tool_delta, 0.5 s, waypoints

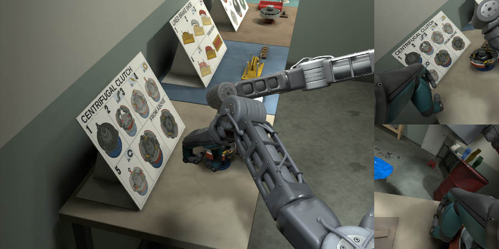R 190 801 1023, 1 100 0, 69 -1 -72, 9, tips 18 30 106, 18 64 108, 6 43 74, -10 40 66. L 40 642 797, 0 100 -1, 80 0 -60, 7, tips 17 -31 107, 18 -63 108, 6 -43 74, -10 -40 66. Base. Camera 802, 0 55 84, 100 -1 0

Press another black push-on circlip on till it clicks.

R499500508500500500501t499499500i501500500m500500500r500500500 L500500500t500500500i500500500m500500500r500500500
